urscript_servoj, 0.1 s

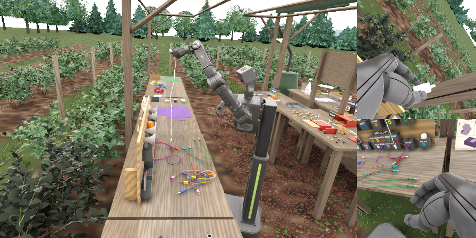R joints 103 118 -111 114 132 -72 -13, 268 -378 1022, -36 67 -65, 93 33 -17, 21, tips 12 23 105, 18 56 105, 3 57 105, -10 57 102, -23 58 92. L joints 138 12 -86 44 76 -73 137, 639 88 1599, 79 -60 -13, -51 -76 40, 2, tips 13 -30 104, 13 -51 105, 5 -38 53, -9 -36 47, -18 -35 43. Torso joints 761. Base. Camera 108 1770 1739, 24 -90 -35, -96 -28 5
servoj([1.7927, 2.0670, -1.9391, 1.9971, 2.2966, -1.2541, -0.2262]) # right
rq_move(188) # right
set_thumb([0.012, 0.023, 0.105]) # right
set_index([0.018, 0.056, 0.105]) # right
set_middle([0.003, 0.057, 0.105]) # right
set_ring([-0.010, 0.057, 0.102]) # right
set_little([-0.023, 0.058, 0.092]) # right
servoj([2.4029, 0.2103, -1.5063, 0.7607, 1.3343, -1.2730, 2.3962]) # left
rq_move(250) # left
set_thumb([0.013, -0.030, 0.104]) # left
set_index([0.013, -0.051, 0.105]) # left
set_middle([0.005, -0.038, 0.053]) # left
set_ring([-0.009, -0.036, 0.047]) # left
set_little([-0.018, -0.035, 0.043]) # left
set_torso([0.761])
set_base([0.000, 0.000, 0.0000])

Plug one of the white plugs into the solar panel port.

servoj([1.7927, 2.0666, -1.9404, 1.9965, 2.2966, -1.2533, -0.2271]) # right
set_thumb([0.012, 0.022, 0.105]) # right
servoj([2.4025, 0.2112, -1.5067, 0.7624, 1.3340, -1.2731, 2.3971]) # left
rq_move(255) # left
set_thumb([0.014, -0.040, 0.101]) # left
set_index([0.015, -0.040, 0.101]) # left
set_ring([-0.009, -0.037, 0.047]) # left
